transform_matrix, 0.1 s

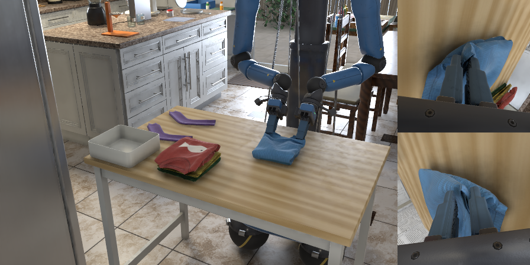R 378 -10 828, 71 4 -71, -71 0 -71, 20. L 382 112 828, 71 -4 -71, 71 0 71, 11. Base. Camera 1814 457 1505, -80 -44 -41, -47 88 -3
right matrix: 0.025 -0.707 0.707 0.378 -0.999 0.003 0.038 -0.010 -0.029 -0.707 -0.706 0.828; gripper: 0.020
left matrix: 0.033 0.707 0.706 0.382 0.999 -0.004 -0.043 0.112 -0.028 0.707 -0.707 0.828; gripper: 0.011
base: 0.000 0.000 0.000

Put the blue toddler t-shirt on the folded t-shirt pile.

right matrix: 0.024 -0.721 0.693 0.379 -0.999 0.006 0.041 -0.010 -0.033 -0.693 -0.720 0.832
left matrix: 0.032 0.724 0.689 0.383 0.999 -0.002 -0.045 0.112 -0.032 0.689 -0.724 0.832; gripper: 0.020
